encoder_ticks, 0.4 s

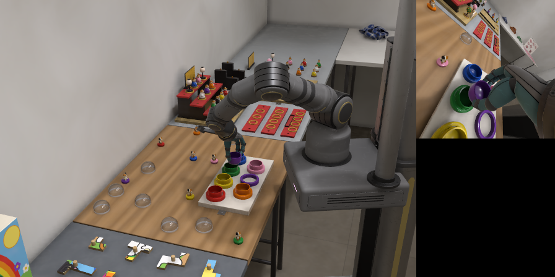R joints -37 55 -58 120 16 44 103, 330 -181 85, 0 -1 -100, -65 -76 0, 41, tips 13 12 104, 18 66 105, 3 67 105. Torso joints 552. Base. Camera 455 1305 936, -2 -89 -46, -100 4 -3
1627,2673,1388,3415,2233,2552,3224,41,13,12,104,18,66,105,3,67,105,552,0,0,2048

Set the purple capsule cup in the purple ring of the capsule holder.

1517,2663,1414,3498,2314,2621,3375,26,13,26,102,18,58,104,3,61,104,552,0,0,2048
